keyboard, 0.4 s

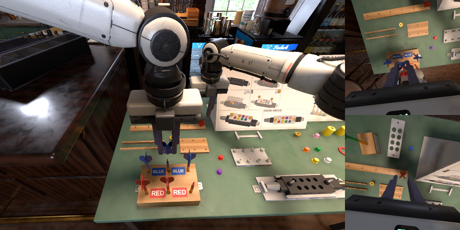R 129 411 436, 0 100 0, 100 0 3, 36. L -13 313 203, 0 100 0, 100 0 4, 24. Base. Camera 1351, 0 69 72, 100 0 0

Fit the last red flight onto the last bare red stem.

R> f17 w1 q1 L> a1 f20 w3 x23
